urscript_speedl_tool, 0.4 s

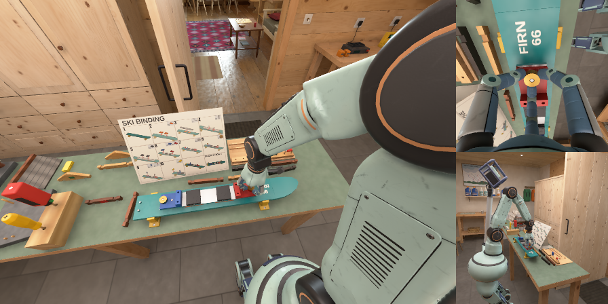R 93 584 284, 0 100 0, -43 0 -90, 25, tips 0 -21 147, 17 10 147, -18 10 147. Base. Head -9 52. Camera 678, 0 78 62, 100 0 0

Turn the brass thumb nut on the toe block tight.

speedl(in_tool([0.000, 0.001, 0.001, 0.00, 0.00, 0.36]), a=5)
rq_move(244)
set_thumb([0.000, 0.036, -0.017])
set_index([-0.041, -0.023, -0.026])
set_middle([0.046, -0.025, -0.025])
set_base([0.000, 0.000, 0.000])
set_head([0.00, 0.00])
